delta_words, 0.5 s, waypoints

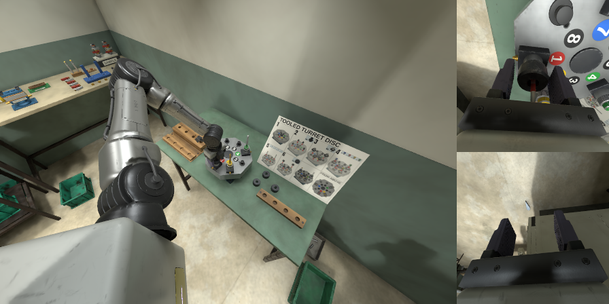R 261 368 -432, 0 100 0, 80 0 -61, 61. L -63 630 451, 0 100 0, 71 0 70, 53. Base. Head 75 52. Camera 769, 0 78 62, 100 0 0

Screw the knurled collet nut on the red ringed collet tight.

R right 0 L right 0 cw 25 close 21 B500500500
